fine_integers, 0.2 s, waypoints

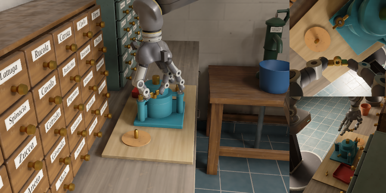R 600 87 1016, -2 -3 -100, -63 -78 4, 37, tips 0 -31 175, 30 106 172, 0 29 178, -30 96 176. Camera 394 1028 1453, 22 -88 -43, -97 -24 -2
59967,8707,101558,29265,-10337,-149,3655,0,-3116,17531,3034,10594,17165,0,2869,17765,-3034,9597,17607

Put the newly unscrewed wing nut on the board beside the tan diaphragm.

58644,12370,98520,29284,-10327,-189,2101,0,-2062,17231,3034,10809,17057,0,1207,17258,-3034,9608,17608
